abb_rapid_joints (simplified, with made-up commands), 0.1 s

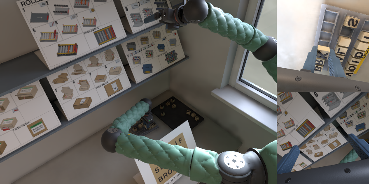R joints 115 -14 -52 80 57 -93 86, 589 440 945, 69 52 -51, 29 -84 -46, 110. L joints 81 61 -105 92 84 -67 148, 776 484 69, 0 0 -100, 91 41 0, 25. Torso joints 870. Base. Camera -372 644 1442, 74 -8 -67, -15 -99 -5
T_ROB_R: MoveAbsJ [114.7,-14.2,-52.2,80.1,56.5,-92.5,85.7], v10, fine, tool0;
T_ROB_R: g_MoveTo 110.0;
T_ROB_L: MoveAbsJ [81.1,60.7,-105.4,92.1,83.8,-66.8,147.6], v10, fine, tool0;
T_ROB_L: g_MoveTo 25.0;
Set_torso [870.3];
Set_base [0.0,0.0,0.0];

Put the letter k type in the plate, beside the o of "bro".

T_ROB_L: MoveAbsJ [80.2,60.3,-105.3,91.2,83.7,-66.1,147.7], v50, fine, tool0;
T_ROB_L: g_MoveTo 0.0;
